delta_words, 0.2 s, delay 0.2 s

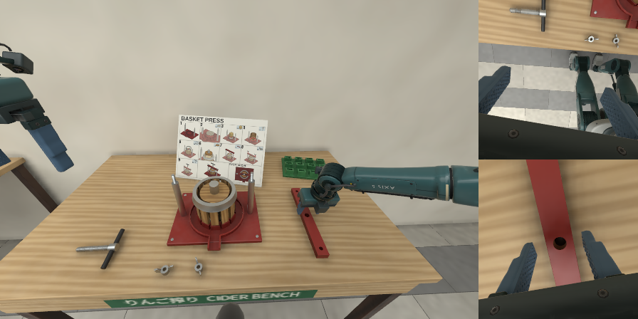R 251 504 417, -1 97 26, 100 0 4, 56. L -340 158 232, 1 100 -1, 99 -1 -11, 110. Base. Head -2 34. Camera 550, 0 56 83, 100 0 0

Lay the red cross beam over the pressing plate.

R left 2 down 18 cw 1 L right 0 B500500500 E500500
